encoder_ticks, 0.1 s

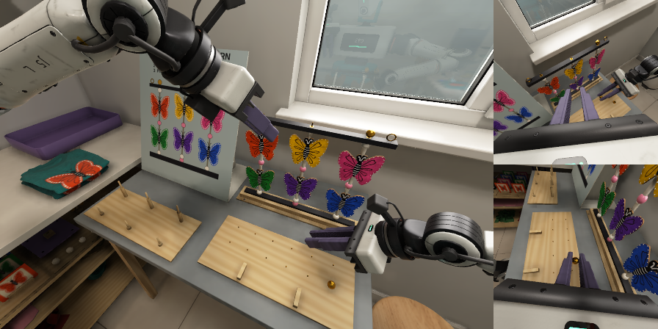R joints 83 52 -103 112 -96 30 -7, 480 -63 797, 29 65 -71, 91 -41 0, 16. L joints 103 47 -71 118 -96 75 39, 496 80 1072, 56 -41 -72, -60 -80 0, 23. Torso joints 270. Base. Camera 154 23 1253, 77 21 -60, 26 -96 0
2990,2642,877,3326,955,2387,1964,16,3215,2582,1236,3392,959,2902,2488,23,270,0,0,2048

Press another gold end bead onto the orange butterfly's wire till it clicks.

3038,2617,915,3320,1003,2446,1979,0,3215,2582,1237,3392,960,2902,2488,23,269,0,0,2048
